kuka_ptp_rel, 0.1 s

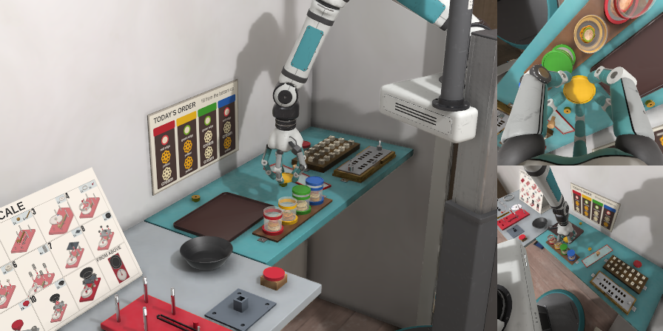R joints -50 49 108 0 22 31, 374 373 114, 1 0 -100, 94 33 1, 50, tips 0 -35 146, 32 -10 146, 19 25 147, -19 26 146, -32 -11 146. Torso joints 835. Base. Camera -1205 1468 971, 78 -48 -40, -53 -85 -1

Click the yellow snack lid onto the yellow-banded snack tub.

PTP_REL {A1 -2.55, A2 -0.11, A3 0.39, A4 -0.48, A5 -0.24, A6 3.40}
GRIP(34.8)
